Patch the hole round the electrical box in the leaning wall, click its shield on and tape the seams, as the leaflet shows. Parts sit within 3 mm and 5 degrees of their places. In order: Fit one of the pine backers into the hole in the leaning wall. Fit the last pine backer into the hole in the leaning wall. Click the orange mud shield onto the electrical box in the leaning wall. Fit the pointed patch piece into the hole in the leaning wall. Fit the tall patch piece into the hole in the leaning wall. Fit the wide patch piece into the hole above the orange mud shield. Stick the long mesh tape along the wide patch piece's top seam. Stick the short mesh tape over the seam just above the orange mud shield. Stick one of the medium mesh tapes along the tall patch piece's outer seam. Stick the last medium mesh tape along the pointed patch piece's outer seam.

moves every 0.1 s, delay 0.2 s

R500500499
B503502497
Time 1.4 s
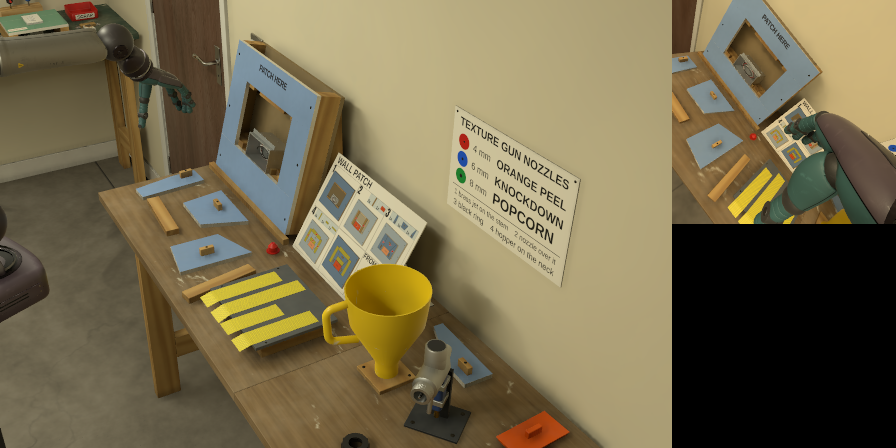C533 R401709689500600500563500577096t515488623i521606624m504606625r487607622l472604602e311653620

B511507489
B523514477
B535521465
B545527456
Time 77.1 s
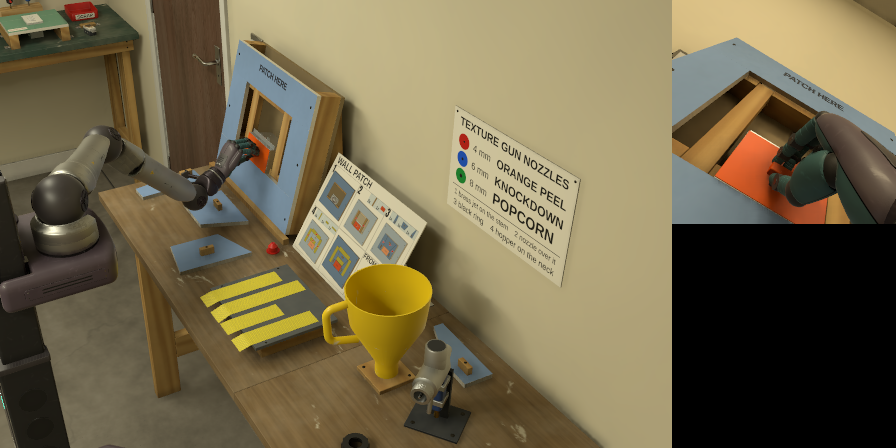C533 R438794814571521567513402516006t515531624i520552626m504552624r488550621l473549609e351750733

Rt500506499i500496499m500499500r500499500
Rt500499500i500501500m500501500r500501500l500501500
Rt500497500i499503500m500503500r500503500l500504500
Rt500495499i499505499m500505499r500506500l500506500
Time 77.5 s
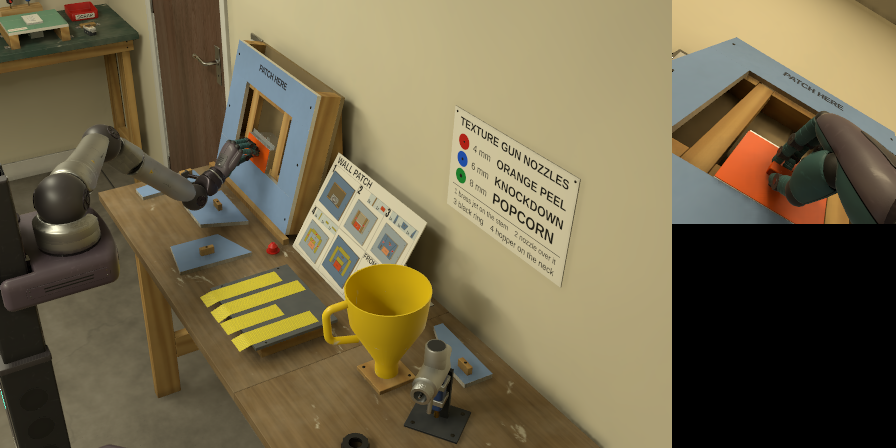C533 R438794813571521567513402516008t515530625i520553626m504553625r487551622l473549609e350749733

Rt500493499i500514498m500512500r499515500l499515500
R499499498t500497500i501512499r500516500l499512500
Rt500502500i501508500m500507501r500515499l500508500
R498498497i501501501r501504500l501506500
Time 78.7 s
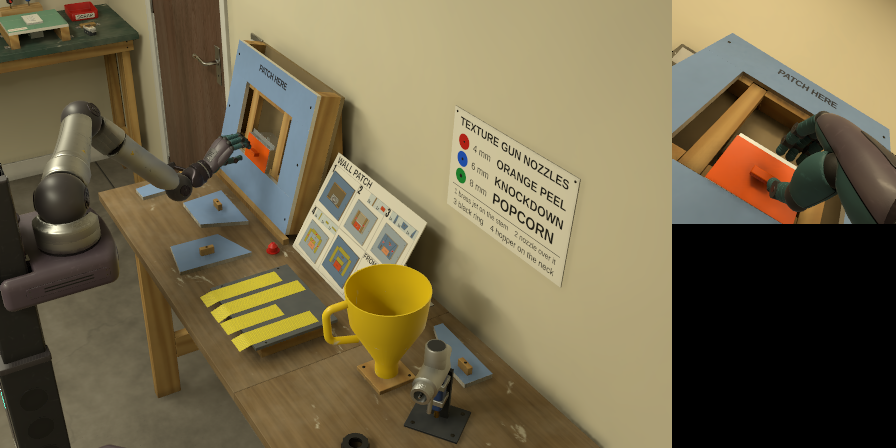C533 R431788800563549561538413531029t515524624i521568625m504569625r487569621l472571609e339725731

R513468446479504533500
R519466444478504532500
R524465443478505532500
R527464443478505531500
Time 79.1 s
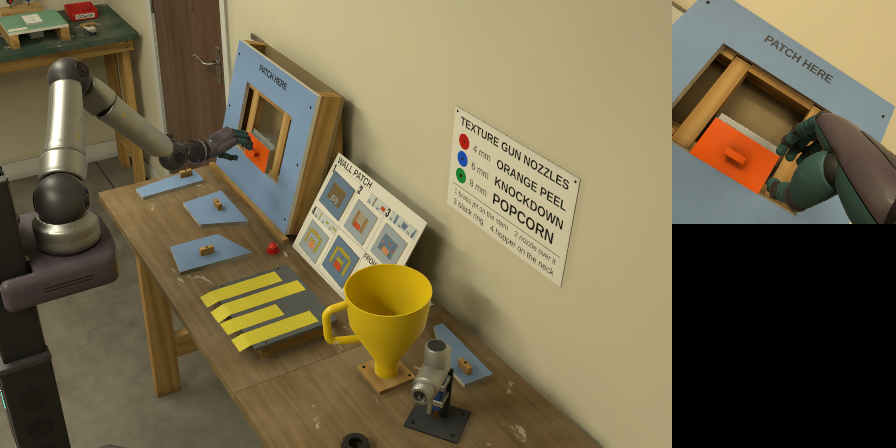C533 R433781785544577546564438544029t515524624i521569625m504569625r487569621l472571609e343693719

R530464444477505530500
R530465446477505529500
R531466449476505529500
R530469452477505528500
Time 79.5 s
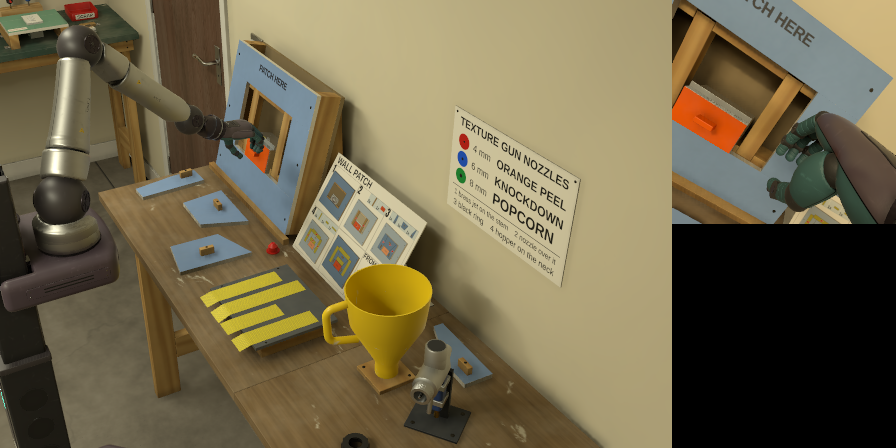C533 R443769765512597519584480551029t515524624i521569625m504569625r487569621l472571609e360670697

R526473458478505527500
R522479465480505524500
R515485475483504519500
R510490482488502513500
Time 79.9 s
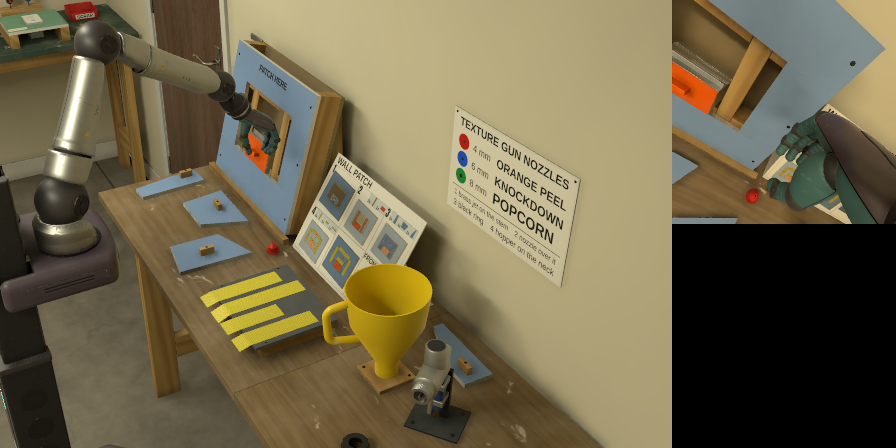C533 R450762752486599498587513548029t515524624i521569625m504569625r487569621l472571609e372667688

R505494489493501508500
hold
R500499497
hold
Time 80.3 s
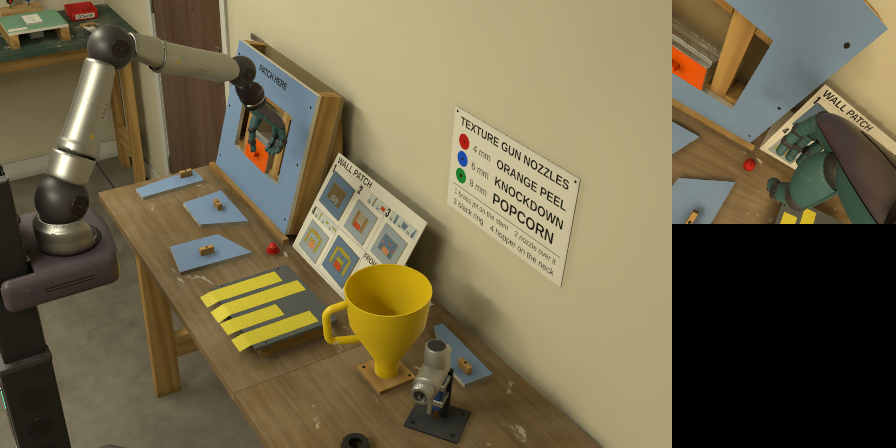C533 R452759747474596488585528543029t515524624i521569625m504569625r487569621l472571609e377669689

hold
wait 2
B500497500
B500491500
B500483500
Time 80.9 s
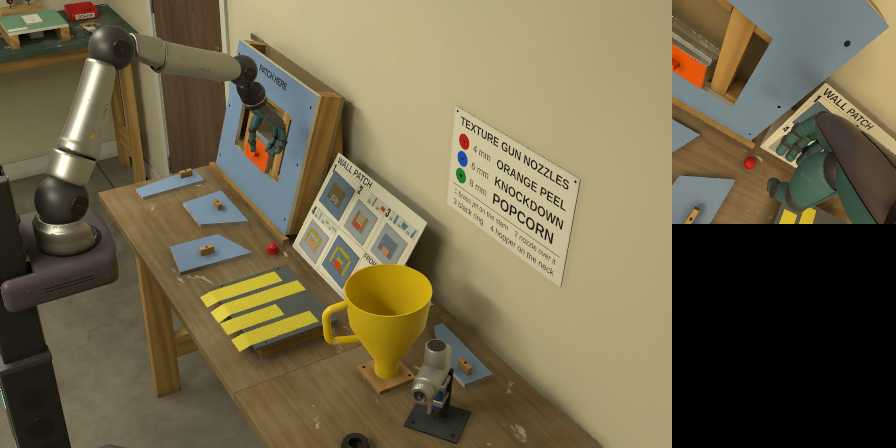C533 R452759747474596487585529543029t515524624i521569625m504569625r487569621l472571609e377670689

B500476500
B500469500
B500463500
B500457500
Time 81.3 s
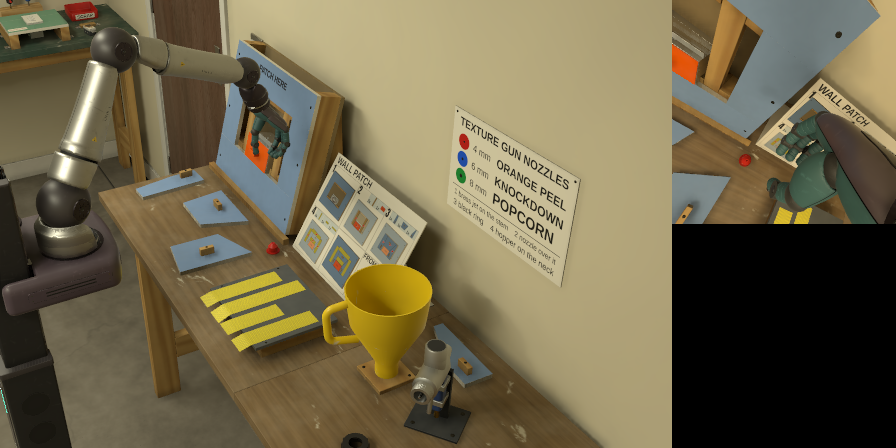C533 R456759741474596487585529543029t515524624i521569625m504569625r487569621l472571609e382669681

B500452499
B500446499
B500441499
B500437500
